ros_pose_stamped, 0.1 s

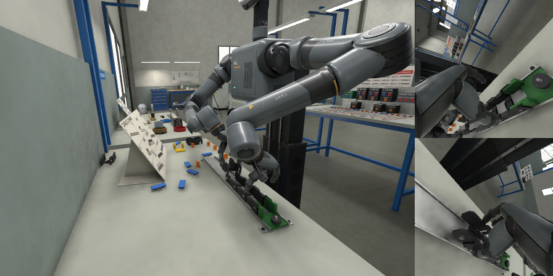R 240 121 76, 16 39 -90, -98 16 -11, 34, tips 18 11 124, 26 79 125, 6 45 64, -14 43 56. L 237 328 93, -3 -42 -90, 98 15 -10, 54, tips 17 1 123, 28 -94 125, 6 -44 75, -13 -40 66. Base. Camera 580 837 410, -30 -91 -27, -95 32 -3
right_pose: {position: {x: 0.2404, y: 0.1207, z: 0.0764}, orientation: {x: -0.641, y: 0.736, z: 0.097, w: 0.195}}
right_gripper: {position: 0.0342}
right_thumb: {thumb_x: 0.0180, thumb_y: 0.0110, thumb_z: 0.1235}
right_index: {index_x: 0.0264, index_y: 0.0785, index_z: 0.1248}
right_middle: {middle_x: 0.0056, middle_y: 0.0450, middle_z: 0.0636}
right_ring: {ring_x: -0.0136, ring_y: 0.0431, ring_z: 0.0564}
left_pose: {position: {x: 0.2369, y: 0.3285, z: 0.0927}, orientation: {x: 0.626, y: 0.749, z: -0.176, w: 0.128}}
left_gripper: {position: 0.0537}
left_thumb: {thumb_x: 0.0166, thumb_y: 0.0015, thumb_z: 0.1233}
left_index: {index_x: 0.0279, index_y: -0.0938, index_z: 0.1249}
left_middle: {middle_x: 0.0056, middle_y: -0.0438, middle_z: 0.0748}
left_ring: {ring_x: -0.0131, ring_y: -0.0400, ring_z: 0.0664}
base: {forward: 0.0000, left: 0.0000, turn_left: 0.000}

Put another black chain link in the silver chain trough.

right_pose: {position: {x: 0.2448, y: 0.1209, z: 0.0755}, orientation: {x: -0.637, y: 0.742, z: 0.118, w: 0.173}}
right_gripper: {position: 0.0189}
right_thumb: {thumb_x: 0.0223, thumb_y: 0.0392, thumb_z: 0.1184}
right_index: {index_x: 0.0244, index_y: 0.0516, index_z: 0.1179}
right_middle: {middle_x: 0.0056, middle_y: 0.0450, middle_z: 0.0635}
right_ring: {ring_x: -0.0135, ring_y: 0.0428, ring_z: 0.0564}
left_pose: {position: {x: 0.2370, y: 0.3285, z: 0.0927}, orientation: {x: 0.626, y: 0.749, z: -0.176, w: 0.128}}
left_gripper: {position: 0.0543}
left_thumb: {thumb_x: 0.0165, thumb_y: 0.0014, thumb_z: 0.1233}
left_index: {index_x: 0.0272, index_y: -0.0935, index_z: 0.1247}
left_middle: {middle_x: 0.0056, middle_y: -0.0435, middle_z: 0.0752}
left_ring: {ring_x: -0.0131, ring_y: -0.0400, ring_z: 0.0666}
